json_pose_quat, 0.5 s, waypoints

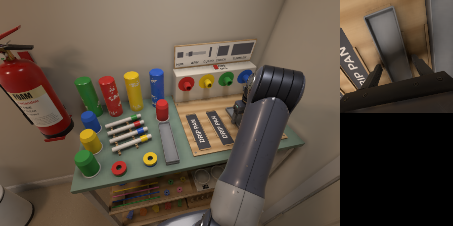R 509 -338 30, 0 0 -100, 0 -100 0, 76. Base. Head -12 44. Camera 22 135 637, 70 -15 -70, -21 -98 0
{"arm": {"position": [0.509, -0.338, 0.030], "rotation": [0.001, 1.000, 0.001, 0.000], "gripper": 0.076}, "base": [0.000, 0.000, 0.000], "head": [-0.210, 0.768]}

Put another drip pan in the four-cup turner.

{"arm": {"position": [0.502, -0.275, 0.070], "rotation": [0.001, 1.000, 0.000, 0.000]}, "base": [0.000, 0.000, 0.001]}
